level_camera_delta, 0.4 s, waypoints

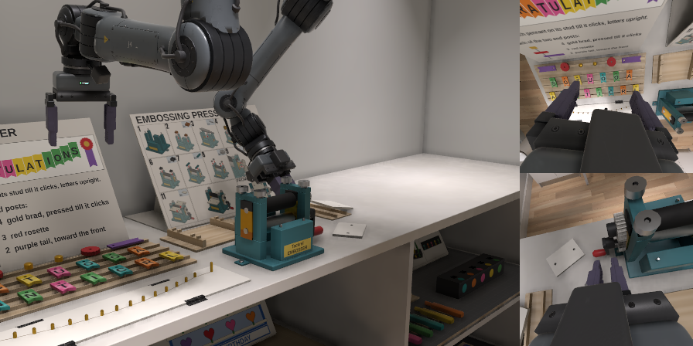R 77 330 1313, 49 71 -50, -72 2 -69, 19. L -337 160 1120, -7 99 7, 88 3 46, 94. Base. Camera 413, 0 20 98, 100 -1 0

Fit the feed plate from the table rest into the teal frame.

R517490536531542484540 L501500499 B500500500
